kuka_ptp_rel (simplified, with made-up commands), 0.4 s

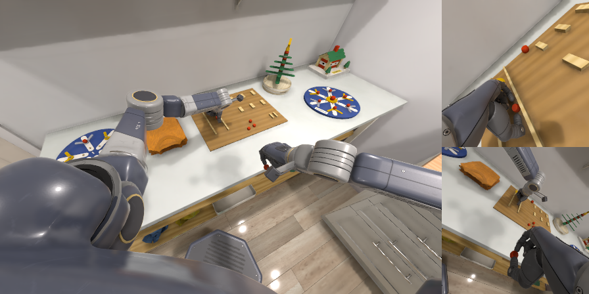R joints 41 93 -94 124 62 -59 52, 392 -39 133, 0 0 -100, 77 64 0, 5, tips 18 32 107, 18 60 108, 6 46 63, -10 43 56, -22 42 51. L joints 23 81 -105 49 54 -63 84, 690 264 9, 0 0 -100, -74 -67 0, 18, tips 17 -24 106, 17 -70 108, 6 -44 74, -10 -40 66, -21 -39 60. Torso joints 581. Base. Head 20 53. Camera 104 25 584, 56 20 -80, 34 -94 0

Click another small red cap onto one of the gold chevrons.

R: GRIP(0.0)
L: GRIP(9.7)
L: SET_thumb({thumb_x 0.6, thumb_y -4.8, thumb_z -0.5})
L: SET_index({index_x 0.7, index_y 7.1, index_z 0.1})
